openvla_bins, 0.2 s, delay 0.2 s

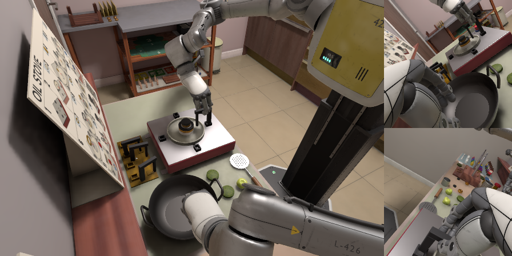R 47 -72 862, 17 72 67, 44 56 -71, 7, tips 16 38 134, 25 61 135, 6 61 135, -11 47 60. L 21 219 553, -10 58 81, 42 76 -49, 26, tips 15 -30 134, 25 -71 135, 7 -72 135, -11 -43 71. Base. Camera 699, 1 -72 -69

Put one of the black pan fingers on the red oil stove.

128 129 129 128 128 128 0 128 128 127 128 128 128 128 128 129 128 128 128 128 128 128 128 128 128 64 128 128 128 128 128 128 128 128 128 128 128 128 128 128 128
